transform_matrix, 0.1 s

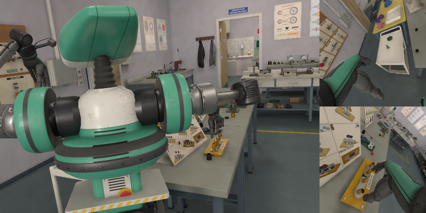R 521 -531 112, 2 0 -100, 82 -57 2, 80, tips 15 0 125, 24 94 126, 6 94 126, -10 41 66, -22 40 59. L 386 279 487, 0 0 -100, -100 0 0, 96, tips 15 12 123, 21 -106 124, 4 -106 125, -13 -107 122, -28 -104 102. Base. Camera -728 -43 584, 96 -15 -22, -17 -98 -9
right matrix: 0.566 0.824 0.022 0.521 0.824 -0.567 -0.001 -0.531 0.012 0.019 -1.000 0.112; gripper: 0.080; thumb: 0.015 0.000 0.125; index: 0.024 0.094 0.126; middle: 0.006 0.094 0.126; ring: -0.010 0.041 0.066; little: -0.022 0.040 0.059
left matrix: 0.000 -1.000 0.000 0.386 -1.000 0.000 0.004 0.279 -0.004 0.000 -1.000 0.487; gripper: 0.096; thumb: 0.015 0.012 0.123; index: 0.021 -0.106 0.124; middle: 0.004 -0.106 0.125; ring: -0.013 -0.107 0.122; little: -0.028 -0.104 0.102
base: 0.000 0.000 0.000

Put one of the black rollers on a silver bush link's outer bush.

right matrix: 0.566 0.824 0.022 0.520 0.824 -0.567 -0.001 -0.527 0.012 0.019 -1.000 0.114; gripper: 0.074; thumb: 0.015 0.004 0.125; index: 0.024 0.090 0.126; middle: 0.006 0.089 0.126; little: -0.021 0.039 0.059
left matrix: 0.000 -1.000 0.000 0.386 -1.000 0.000 0.005 0.279 -0.005 0.000 -1.000 0.487
